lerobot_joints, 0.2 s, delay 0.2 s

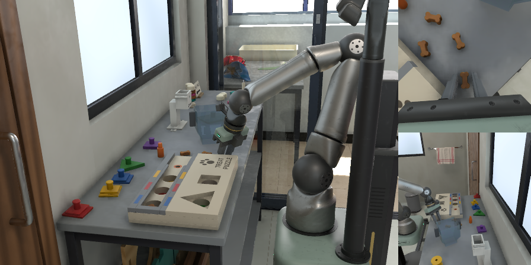R joints -43 -30 -47 144 -49 49 67, 325 -132 23, 29 -25 -92, -64 -77 0, 28. Torso joints 306. Camera 107 1162 569, 21 -92 -33, -98 -21 -3
{"j1.pos": -43.1, "j2.pos": -30.4, "j3.pos": -47.3, "j4.pos": 143.8, "j5.pos": -49.2, "j6.pos": 49.1, "j7.pos": 67.2, "grip.pos": 25, "t1.pos": 306.2}

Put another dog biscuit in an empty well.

{"j1.pos": -42.9, "j2.pos": -31.1, "j3.pos": -46.3, "j4.pos": 143.2, "j5.pos": -48.5, "j6.pos": 50.4, "j7.pos": 66.7, "grip.pos": 14, "t1.pos": 306.3}
